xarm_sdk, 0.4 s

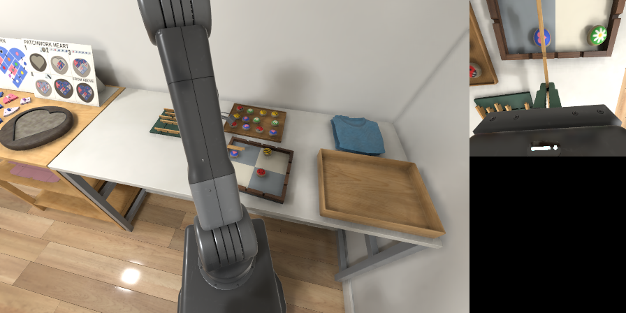R 502 30 900, 0 1 -100, -93 36 0, 5. Base. Camera -92 -7 1512, 63 -6 -77, -10 -100 0
arm.set_servo_cartesian([502.0, 29.6, 899.7, 179.8, 0.3, -111.0])
arm.set_gripper_position(41)
base.move(0.0, 0.0, 0.0)

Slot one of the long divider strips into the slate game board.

arm.set_servo_cartesian([426.2, -41.7, 899.6, 179.9, 0.1, -112.5])
arm.set_gripper_position(3)
base.move(-0.1, -0.1, 0.0)
